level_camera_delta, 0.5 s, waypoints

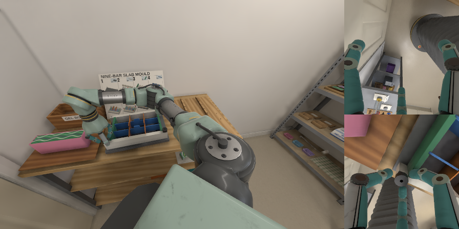R -329 462 348, 0 100 0, 98 0 21, 38, tips 0 -28 146, 22 13 145, -23 16 146. L -403 253 -193, 0 100 0, 52 0 85, 142, tips 0 82 147, 71 -41 147, -71 -41 147. Base. Head -59 40. Camera 552, 0 65 76, 100 0 0

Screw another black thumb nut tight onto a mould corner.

R500499498500503500481t500512501i493495502m508493501 L500500500 B500500500
